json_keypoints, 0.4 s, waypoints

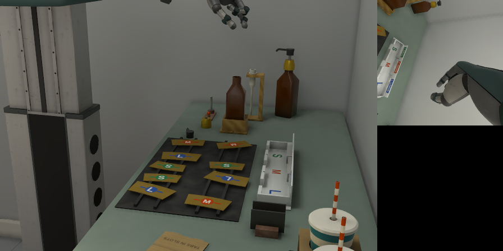R -1 584 398, 45 55 -71, -78 63 -1, 10, tips 15 29 124, 15 65 125, 6 44 75. Base. Camera 1101 762 526, -91 -25 -33, -26 97 0
{"arm": {"points": [-54.7, 518.6, 483.3, 10.6, 575.0, 398.5, -12.8, 593.8, 398.3], "thumb": [14.8, 29.1, 124.3], "index": [15.5, 64.7, 125.5], "middle": [6.4, 43.6, 74.6]}, "base": [0.0, 0.0, 0.000]}

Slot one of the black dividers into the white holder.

{"arm": {"points": [-52.8, 518.6, 483.3, 12.3, 574.9, 398.3, -11.4, 593.9, 398.2], "thumb": [14.8, 29.0, 124.8], "index": [15.3, 65.1, 125.5], "middle": [6.3, 43.5, 74.6]}, "base": [57.5, 1.6, 0.061]}
